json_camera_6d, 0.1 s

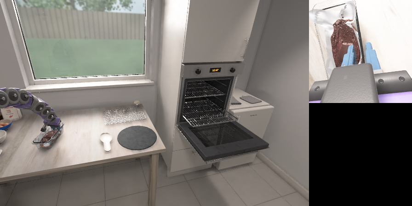R -752 194 1319, -15 60 79, 99 12 9, 24. Base. Camera 1649, 4 -90 -43
{"arm": {"position": [-0.752, 0.194, 1.319], "rotation": [0.037, -0.794, 0.606, 0.989, 0.117, 0.093], "gripper": 0.024}, "base": [0.000, 0.000, 0.000]}

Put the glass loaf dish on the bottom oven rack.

{"arm": {"position": [-0.752, 0.199, 1.320], "rotation": [0.037, -0.794, 0.606, 0.989, 0.118, 0.093], "gripper": 0.024}, "base": [0.000, 0.000, 0.000]}
